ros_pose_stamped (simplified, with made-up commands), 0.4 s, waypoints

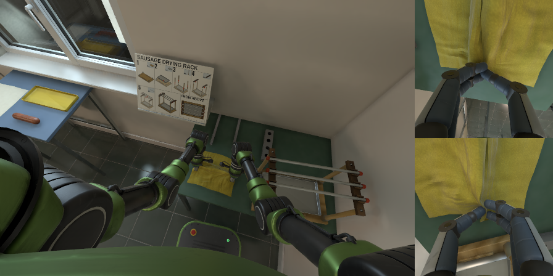R 461 -61 839, 13 -1 -99, 99 -8 13, 0, tips 0 -6 142, 12 9 145, -12 10 145. L 480 143 840, 13 -1 -99, -99 9 -14, 0, tips 0 3 141, 12 -2 143, -12 -6 145. Base. Camera 99 14 1825, 49 10 -86, 20 -98 0
right_pose: {position: {x: 0.4606, y: -0.0608, z: 0.8392}, orientation: {x: 0.735, y: 0.675, z: 0.044, w: 0.048}}
right_gripper: {position: 0.0000}
right_thumb: {thumb_x: 0.0000, thumb_y: -0.0058, thumb_z: 0.1421}
right_index: {index_x: 0.0115, index_y: 0.0088, index_z: 0.1449}
right_middle: {middle_x: -0.0115, middle_y: 0.0098, middle_z: 0.1447}
left_pose: {position: {x: 0.4801, y: 0.1435, z: 0.8397}, orientation: {x: -0.673, y: 0.736, z: -0.049, w: 0.046}}
left_gripper: {position: 0.0000}
left_thumb: {thumb_x: 0.0000, thumb_y: 0.0029, thumb_z: 0.1415}
left_index: {index_x: 0.0115, index_y: -0.0024, index_z: 0.1432}
left_middle: {middle_x: -0.0115, middle_y: -0.0060, middle_z: 0.1447}
base: {forward: 0.0000, left: 0.0000, turn_left: 0.000}

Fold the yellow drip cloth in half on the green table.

right_pose: {position: {x: 0.4620, y: -0.0616, z: 0.8473}, orientation: {x: 0.734, y: 0.674, z: 0.055, w: 0.058}}
right_thumb: {thumb_x: 0.0000, thumb_y: 0.0070, thumb_z: 0.1357}
right_index: {index_x: 0.0115, index_y: -0.0041, index_z: 0.1390}
right_middle: {middle_x: -0.0115, middle_y: -0.0011, middle_z: 0.1397}
left_pose: {position: {x: 0.4808, y: 0.1435, z: 0.8472}, orientation: {x: -0.673, y: 0.736, z: -0.055, w: 0.055}}
left_thumb: {thumb_x: 0.0000, thumb_y: -0.0081, thumb_z: 0.1351}
left_index: {index_x: 0.0115, index_y: 0.0061, index_z: 0.1392}
left_middle: {middle_x: -0.0115, middle_y: 0.0057, middle_z: 0.1396}
base: {forward: -0.0002, left: 0.0001, turn_left: 0.000}
